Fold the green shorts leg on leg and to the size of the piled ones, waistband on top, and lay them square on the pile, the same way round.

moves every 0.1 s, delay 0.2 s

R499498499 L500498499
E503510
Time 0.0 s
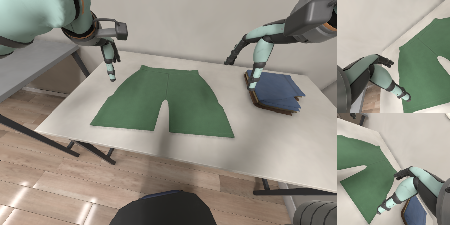C553 R544534308500600500485500599081t513490603i518589604m503590605e616517275 L462546328500600500515500401081t513510603i518411604m503410605e401529278 E491539

E511535
R500499498 L499499498 E521567
E529591
E531597
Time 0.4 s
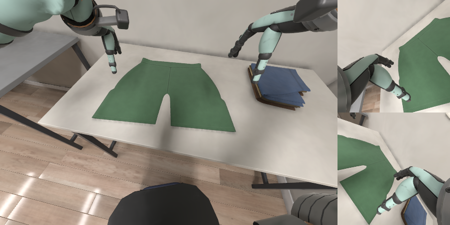C558 R546532309500600500487500599081t513490603i518589604m503590605e617515274 L465544330500600500513500401081t513510603i518411604m503410605e402527282 E492544

E526582
E516551
hold
hold
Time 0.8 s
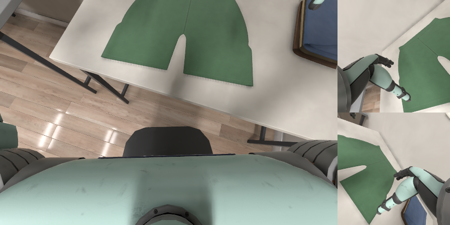C580 R555528312500600500499500600081t513490603i518589604m503590605e622510269 L476540342500600500501500400081t513510603i518411604m503410605e409523301 E499566

hold
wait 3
E503497
E521480
E550452
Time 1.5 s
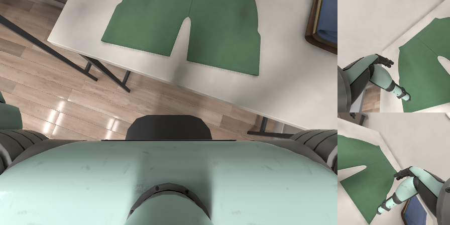C583 R556527312500600500500500600081t513490603i518589604m503590605e623510268 L478539344500600500500500400081t513510603i518411604m503410605e410522304 E500569

E579425
R499498499 E593411
E587418
E560443
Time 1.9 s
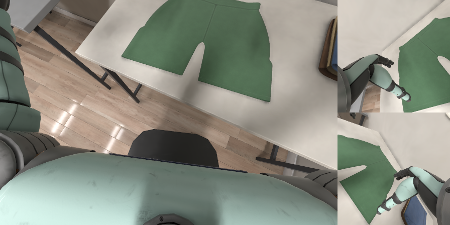C573 R567529298500600500517500599081t513490603i518589604m503590605e626511244 L496541342500600500483500401081t513510603i518411604m503410605e422524314 E510559

hold
hold
hold
hold
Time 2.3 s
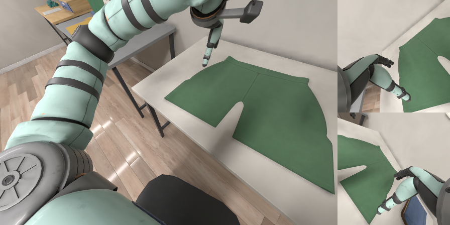C555 R583533269500600500545500589081t513490603i518589604m503590605e623516200 L528545333500600500455500411081t513510603i518411604m503410605e449528328 E527543

hold
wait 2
B500502496
B501507489
B501513480
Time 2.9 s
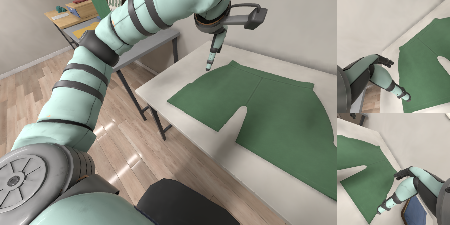C554 R583534268500600500546500589081t513490603i518589604m503590605e622516198 L529546332500600500454500411081t513510603i518411604m503410605e450528328 E528542

B501518471
B502524462
B503529453
B504533446
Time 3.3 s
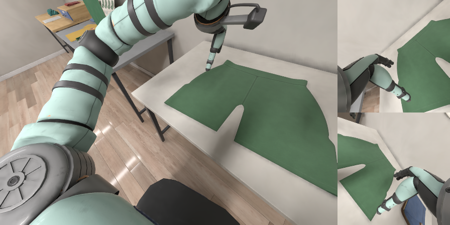C554 R583534268500600500546500589081t513490603i518589604m503590605e621516197 L529546332500600500454500411081t513510603i518411604m503410605e450529329 E528542

B505537440
B505541434
B505544429
B506546425
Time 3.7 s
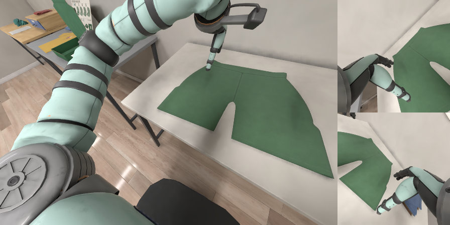C554 R583534268500600500546500589081t513490603i518589604m503590605e622516199 L529546332500600500454500411081t513510603i518411604m503410605e450529329 E528542

B507548422
B507549420
B507549420
B507549420
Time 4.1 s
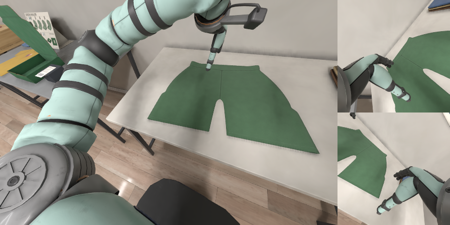C554 R583533268500600500546500589081t513490603i518589604m503590605e623516199 L529546332500600500454500411081t513510603i518411604m503410605e450529329 E528542

B506548421
B506547424
B506545428
B505542432
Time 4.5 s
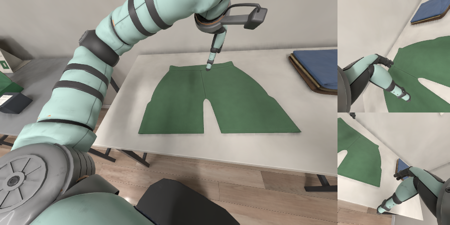C554 R583534268500600500546500589081t513490603i518589604m503590605e623516198 L529546332500600500454500411081t513510603i518411604m503410605e450529328 E528542

B505538438
B504534445
B503529452
B503525459
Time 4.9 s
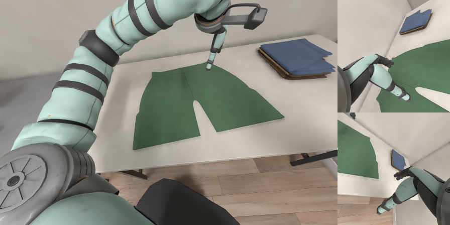C554 R584533268500600500546500589081t513490603i518589604m503590605e623516198 L529546332500600500454500411081t513510603i518411604m503410605e451529328 E528542

B502520468
B501514477
B501508486
hold
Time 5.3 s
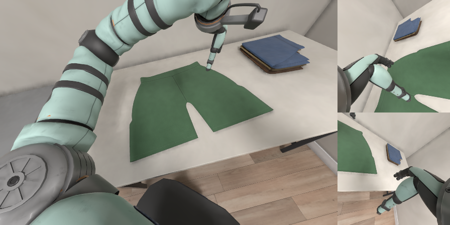C554 R583533268500600500546500589081t513490603i518589604m503590605e623516198 L529546332500600500454500411081t513510603i518411604m503410605e451528328 E528542

hold
hold
hold
hold
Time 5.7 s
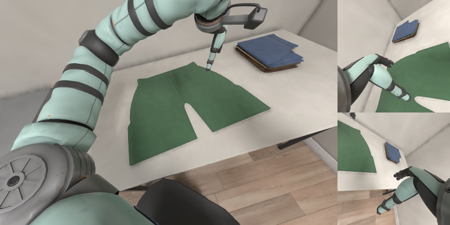C554 R583534268500600500546500589081t513490603i518589604m503590605e622516198 L529546332500600500454500411081t513510603i518411604m503410605e450528328 E528542

R497499501500499500500 L497499500m500501500
R491500506500496500500m500499500 L492499505500501500500
R483502512500492500500m500499500 L486499510500503500500t500499500
R478504516500489500500t500506501i500496501m500498500 L482499513500503500500t500494501i500504501m500502500
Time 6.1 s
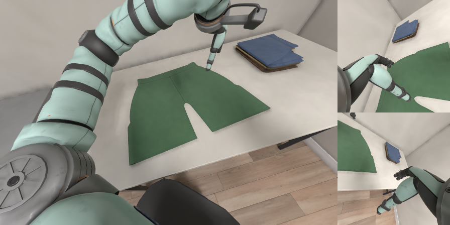C554 R583534268500600500546500589081t513490603i518589604m503590605e622516198 L529546332500600500454500411081t513510603i518411604m503411605e450529328 E528542

R476504516500488500500t500502501i500498501 L481499514500503500500t500499501i500502501m500501500
R476505516500488500500t500510502i500493502m500496500 L480500514500504500500
R475506516501487500500t500499500i500501500m500499500 L480501514500504500500t500501500m500501500e483517500
R473506516501486500500i500501500 L479502515500504500500
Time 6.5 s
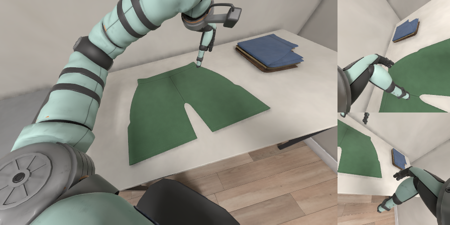C554 R575536274500600499532501595081t513493604i518586605m503588605e622518209 L522546338500600500450500414081t513507604i518414605m503412605e443532328 E528542

R471507517500486500500i500502499m500501500e493515537 L478502516500504500500i500501500m500502500
R470508517500485500500m500499500e491517537 L478502517500505500500m500501500
R469508516500484500500t500501500i500499500e491520535 L477503517500505500500t500499500i500501500m500501500
R469509515501484501500t500501500 L477504517501504500500m500501500
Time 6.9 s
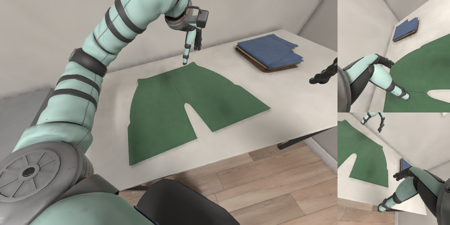C554 R564539282500600499512501599081t513493604i518586605m503587605e620522223 L513547345500600500444500417081t513508604i518413605m503413605e434538328 E528542

R468510515501484501500i500499500 L477505517501505500500t500498500i500501500m500502500
R467511514500483500500m500499500 L476505517500505500500
R466512513500482500500t500501500i500499500m500499500e481526532 L476506517500505500500i500501500
R466512511501482500500m500498500e479528530 L476507517500505500500i500501500
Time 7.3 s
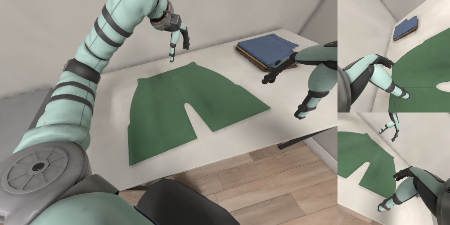C554 R550543290500600500487500599080t513494604i518585605m503586605e615529238 L504549353500600500438501422080t513507604i518415605m504414605e426544326 E528542

R466513510501482501500t500502500i500499500e478528527 L477507517500506500500t500499500i500501500m500501500
R466513508500482501500t500501500e477527524 L477507517500506500500i500501500
R466514507500481500500t500501500e475528522 L477509517501505501500t500498500
R466514505501481500500i500499500m500499500e474528519 L477509516501505501500i500501500m500501500
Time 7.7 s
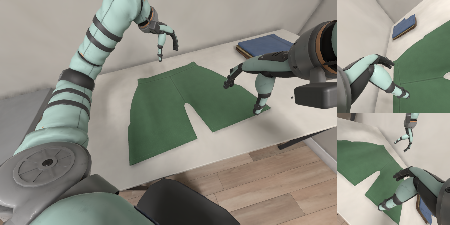C554 R535550296500600500461500592077t513495604i518584605m503584605e606539251 L493553361501600500431500427077t513506604i518416605m504416605e419549323 E528542

R467515503501481501500t500501500e474528517 L478510516500506500500t500498500e496515496
R468516501500481501500i500499500m500498500e474527514 L478510516500506500500t500499500i500501500m500502500e498514497
R469516499500481500500t500502500i500498500m500498500e474525512 L479510515500505500500i500501500m500502500e498512497
R469515497501481500500t500506501i500496501 L479510514501505500500i500501500
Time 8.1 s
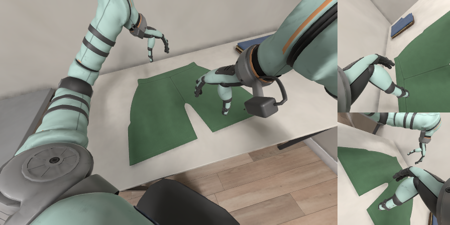C554 R520557299500600500436500577075t513496604i518583605m503583605e595550261 L483558369501600500425500434074t513504604i518417605m504417605e415555320 E528542

R470516495501482500500t500501500i500499500m500498500 L480511513501506501500t500499500i500502500m500502500
R471516493500482500500 L481511513500506501500i500501500
R471516492500482501500t500499500m500499500 L482511513500505500500t500498500m500501500
R471517491500482501500i500499500m500499500e479514504 L482513512501505500500i500501500m500501500
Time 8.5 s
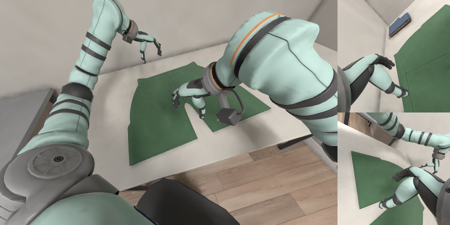C554 R506564298501600500417501555069t513499605i518580606m503581605e583559265 L474563376501600500420501440072t513503604i518419605m504418605e413559318 E528542

R471518490500482500500i500499500e484504504 L482514511501506501500t500498500
R470518490500483500500t500507501i500495501m500497500e487497505 L483516511500505501500m500501500
R471518489500483501500t500501500i500498500m500498500e486497505 L485518510500505500500
R472517488500484501500t500506500i500496500m500498500e481504504 L486518509501505500500i500501500m500502500
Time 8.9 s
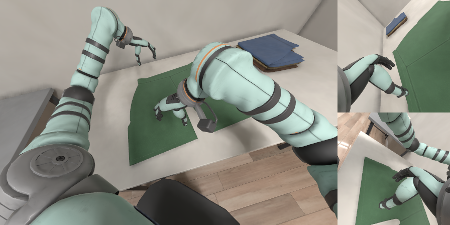C554 R493573295501600500405501530069t513498605i518580605m503580605e574564267 L465570382501600500415501448068t513501604i518420605m504420605e412562317 E528542

R472517488500485501500t500516500i500489500m500494500 L486519509501505501500t500499500i500502500m500502500
R472517487500485500500t500499500i500500499m500499500 L487519508500505501500
R473517487501485500500t500497499i500502500 L487519507500504500500t500498500i500501500
R475516486501486501500t500492499 L488519507500504500500i500501500m500501500
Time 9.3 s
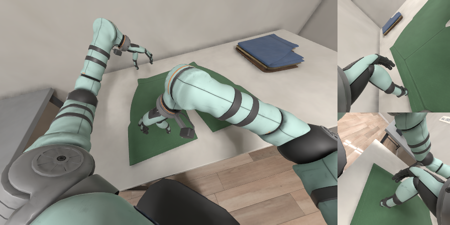C554 R480581291500600499400500505059t513505605i518575606m504577605e566565269 L459579387500600500411500455066t513500604i518421605m504421605e414565317 E528542

R476516486500487501500t500497499i500502500m500501500e482500501 L490518506500504501500
R478515486500488500500m500499500e486489504 L491516505501504501500i500502500m500502500
R479514487500489500500i500499500e486488505 L491516505501504500500t499499500m500502500
R481513487500489500500e485491503 L492516504500503500500
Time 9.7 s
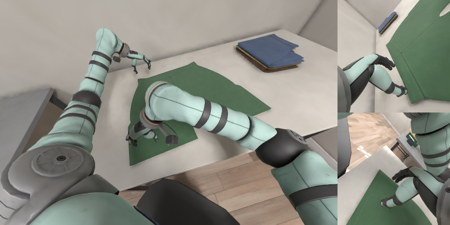C554 R468589285500600500401500484062t513503605i518577606m504577605e556568270 L454588391500600499408500461063t513498604i517423605m504422605e416567318 E528542

R483511488500490501500e485494502 L493513504500502500500
R490506492e491497500 L496506501501502500500t500499500
hold
R501498499500500500500
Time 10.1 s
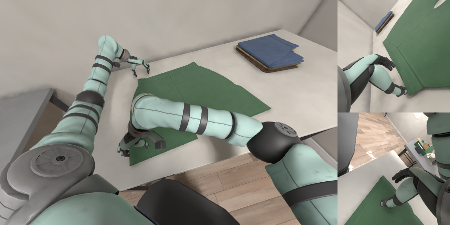C554 R460596280500600500405500467061t513503604i518576605m504576605e550563271 L450596394501600499406501465061t512498604i517424605m504424605e419568318 E528542

L501498498
hold
hold
hold
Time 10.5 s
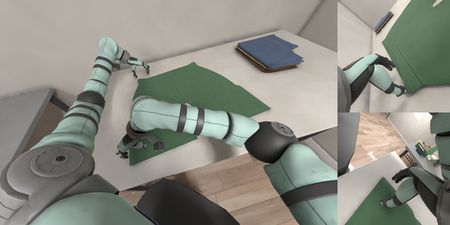C554 R459597280500600499406500466061t513503604i518576606m504576605e549563272 L450597394501600500406501466061t513497604i517424605m504424605e419568318 E528542

R501498498 L500496498
R501497497 L500495497
L501496497
hold
hold
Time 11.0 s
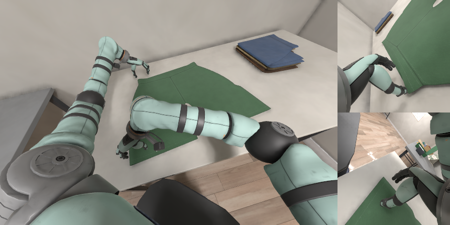C554 R459596280500600499406500466061t513503604i518576606m504576605e549563271 L450596394501600500406501466061t513497604i517424605m504424605e419568318 E528542

R500501500 L503499494
R500504501501500500500e500498501 L505500490
R500505501e501496502 L506502488500499501500
R500505500e501497501 L506504488
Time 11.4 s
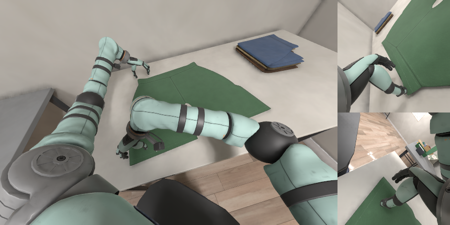C554 R459597280500600499406500466061t513503604i518576606m504576605e549563271 L450596393501600500406501466061t513497604i517424605m504424605e418569318 E528542

R501506499e500498500 L504505490
R501507499e501498500 L503506493
R500506499e500498501 L502507496
R500504499e500498501 L501508497
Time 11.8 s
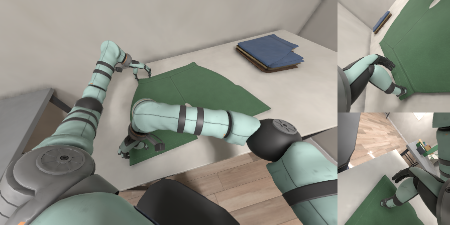C554 R459600281500600500406500466061t513503604i518576606m504576605e550561272 L452599389500600500406500465061t513497604i517424605m504424605e415573315 E528542

R501502499e500499500 L500504498
hold
hold
hold
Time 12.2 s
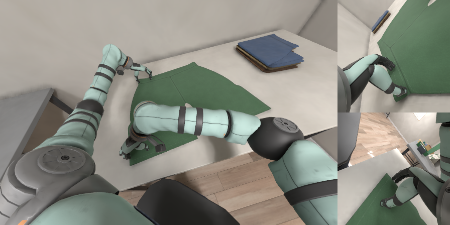C554 R459602281500600500406500466061t513503604i518576606m504576605e550560272 L453602388500600500406500466061t513497604i517424605m504424605e415575314 E528542

hold
R500499499 L501499499
R500500499 L501500498
R500501499 L500500498
R500501498 L500500498
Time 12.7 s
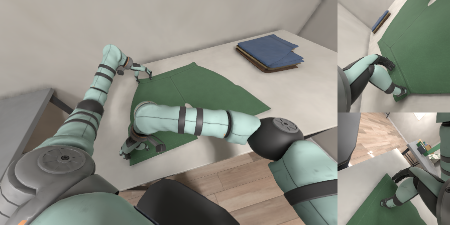C554 R459602281500600500406500466061t513503604i518576606m504576605e550560272 L453602388500600500406500466061t513497604i517424605m504424605e415575314 E528542

R501501498 L500500499
L500500499
R500500499 L501500498
L501500498
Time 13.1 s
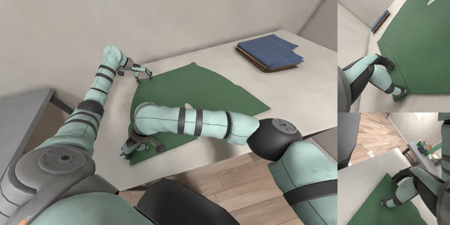C554 R459603281500600500406500466061t513503604i518576606m504576605e550561272 L453603388500600500406500466061t513497604i517424605m504424605e415575314 E528542

hold
hold
hold
R501499499 L500499498
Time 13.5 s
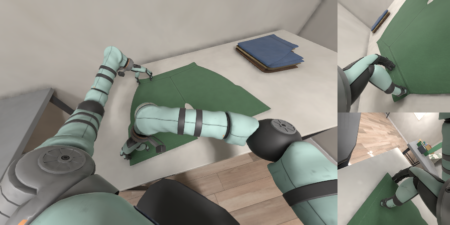C554 R459604281500600500406500466061t513503604i518576606m504576605e550561272 L453604388500600500406500466061t512497604i517424605m504424605e415576313 E528542

R501500499 L500500498
hold
R500500498 L500500499
hold
R500500499 L500500498
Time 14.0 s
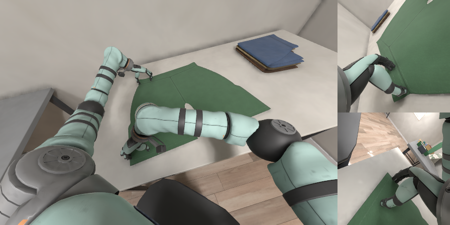C554 R459604281500600500406500466061t513503604i518576606m504576605e550561272 L453605388500600500406500466061t512497604i517424605m504424605e415576313 E528542

hold
R501500499 Lt500500501
L500501499m500501501
R501500499 Li501501501
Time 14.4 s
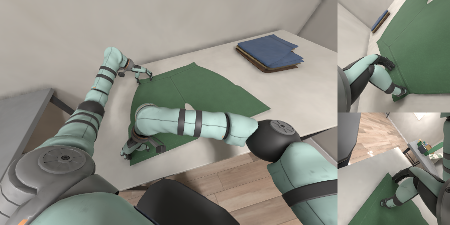C554 R459605281500600500406500466061t513503604i518576606m504576605e550562272 L453605389500600500406500466061t512497604i517424605m504424605e415576313 E528542

Li501501500
R500500500 Li500502500
R500501500m500499500 L500501498t501490500i500508500m500504500
Rt500501500 Lt501478498i499515499m500508499
Lt502472497i499518499m500510499
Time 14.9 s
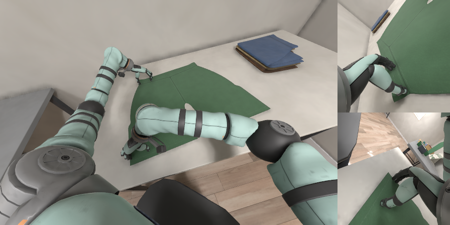C554 R459605281500600500406500466061t513503604i518576606m504576605e550562272 L453605389500600500406500466060t512497605i518425605m504424605e415576314 E528542

L500501499t501480497m500510499
Lt500490497i500511498m500511499
Lt499498499i500508499m500509500
R500501499 Lt499503500i500505499
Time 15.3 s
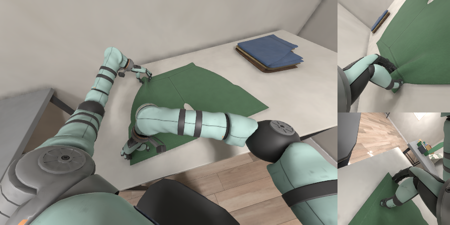C554 R459605281500600500406500466061t513503604i518576606m504576605e550562272 L453605389500600500406500466026t514475603i517438605m503433604e415576314 E528542

Rt499501500 Lt499505502i500502501
Ri500500499m500499501
Lt500504502i500500501
Lm500503500
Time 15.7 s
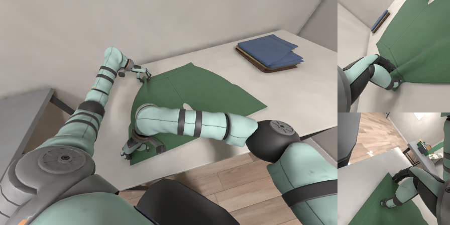C554 R459605281500600500406500466061t513503604i518576606m504576605e549562272 L453605389500600500406500466019t513474603i517445604m503441604e415576314 E528542

hold
Rt499502501i500498501 Lt500501500
R501501499t500506500i500495501m500498500 Lm500502500
R502501500t500515500i500489501m500495500 Li501499500
R503501500t502529496i500481498m500490499 L500500499t500502500i501498500m500501500
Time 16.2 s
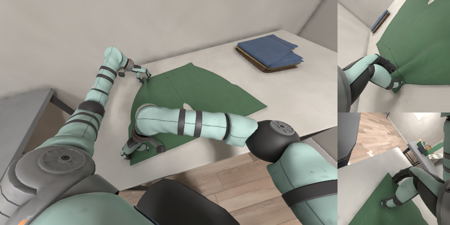C554 R458605281500600500406500466060t513503604i518575605m504575605e549562272 L453605389500600500406500466021t513477604i517445605m503442605e415576314 E528542

R503501500t503542488i499473494m500485497 Lt500501500i500499500m500500501
R502501500t504541484i499472491m500483496 L501501499m500502500
R502500500t503525489i500481494m500485497 Lt500495499i500502500m500501500
R503499500t502509496i500491497m500492499 L501500499t501483496i500509498m500505499
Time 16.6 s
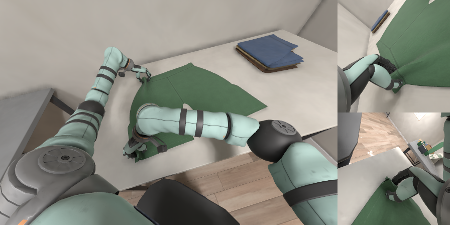C554 R460605281500600500406500466013t514533600i517553603m504564603e550562272 L453605389500600500406500466022t513478604i518445605m504442605e415576314 E528542

R503499500t501496503i500498501m500499502 Lt503472489i500516494m500509497
R503499499t500479507i500510503m500508503 L501500499t504465481i499523489m500513495
R502499499t500478507m500507503 L501500499t503475486i499518492
R502499500t500477505i501511502m500506502 Lt502478488i499517493m500509497
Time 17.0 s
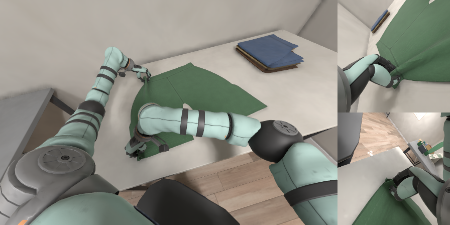C554 R461605282500600500406500466002t513538598i517551603m504555603e551562272 L453605389500600500406500466004t514465601i518451603m504447604e416576314 E528542

R502500500t500489502m500501501 Lt502481490i499515494m501507498
R503501500t500492501m500500501 L501500500t502480490i498516494m501508498
R503501500t500498501m500500501 Lt500484493i495512495m500507498
R503501500t500502500i499500500m500499500 L501501500i496513495
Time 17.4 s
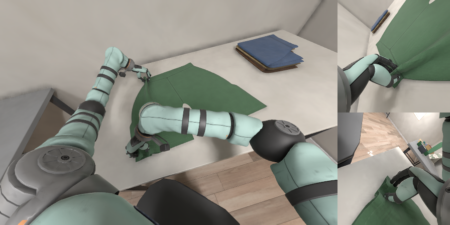C554 R461605282500600500406500466031t513518604i518561605m504561605e552562272 L454605389500600500406500466003t516465601i521451604m504448604e416576314 E528542

R503501500t501519496i499489498m500494498 L501501500t500487495i497511496m500505498
R503502500t503533488i499479494m500488496 L501501500t501485494i498513495m500506498
R503501501t505541478i499472489m500485494 L501501500
Rt505531481i500478490m500487495 Lt503475486i499520491m501509496
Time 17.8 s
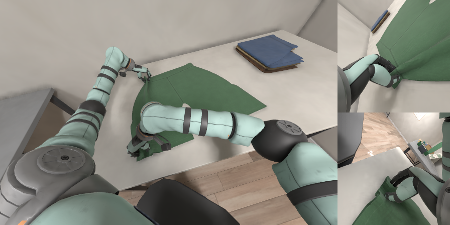C554 R462605282500600500406500466020t513525604i517557605m504559605e553562272 L454605389500600500406500466003t514465602i517451604m503450604e416576315 E528542

R502500500t504523486i498480491m500491497 L501501499t503474485i499520490m501510496
R503500500m501491497 Lt504469481i499524488m501512495
R503500500t506522486i499478490m501490497 L502501499t504468479i498525486
R503501500t506523485i499477489m501489496 Lt504467479m500512494
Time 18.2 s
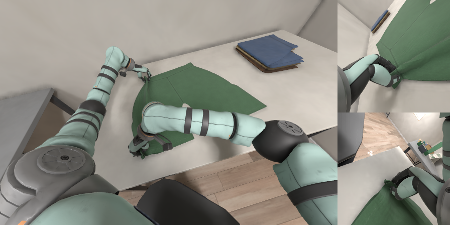C554 R463605283500600500406500466000t511541599i517551604m503551603e554563272 L454605389500600500406500466002t514465602i518451605m504450604e417576314 E528542

R503501500t506524485i499476489m500488496 L501501500t505467478i498526486m500513494
R503501500i498475488m501488495 L501501500
R504501501t506524484 L502501500t505466478
Rt506525483i499474487m501487494 Li498527485
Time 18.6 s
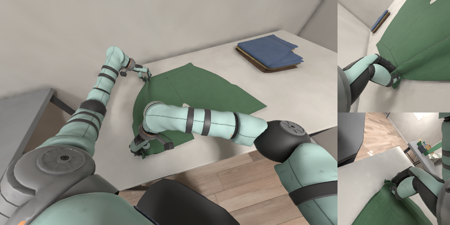C554 R464605283500600500406500466000t512541599i518551604m503551604e555563272 L455605390500600500406500466001t514465602i518451605m502451604e417576315 E528542

R502501500 Lm503513494
L500501499t505465477
Rt506526483
Rm501487494 Lm502513493
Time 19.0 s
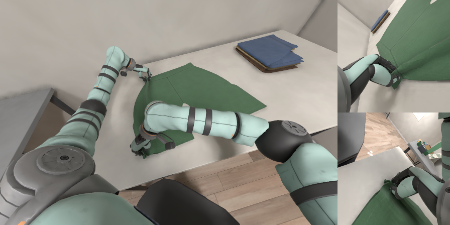C554 R465605283500600500406500466000t512541599i518551605m503551604e555563272 L455605390500600500406500466001t514465603i518451605m502452605e417576315 E528542

R500500500
Rm501486494
Ri499473486
Rt506526482
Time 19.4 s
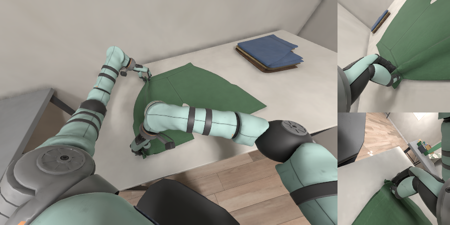C554 R465605283500600500406500466000t512541600i518552605m503551604e555563272 L455605390500600500406500466001t515465603i518451605m505452605e417576315 E528542

hold
Rm501486493
R503497500 L501499499
R506491502 L502496500
R508485503t507527482 L503493500
R509482502 L504489500
R510480502500499500500 L504487500
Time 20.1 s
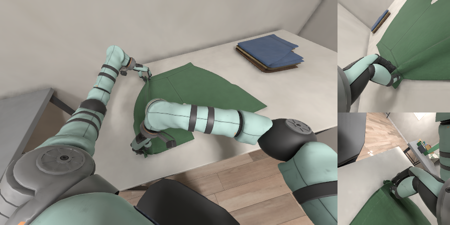C554 R466603284500600500406500466000t512541600i518551605m502550605e556561272 L455604389500600500406500466001t515465603i518451605m506452605e417576315 E528542

R511479503 L505487500
R513479503 L506488500
R515478504 L506488501
R515478505 L507488502
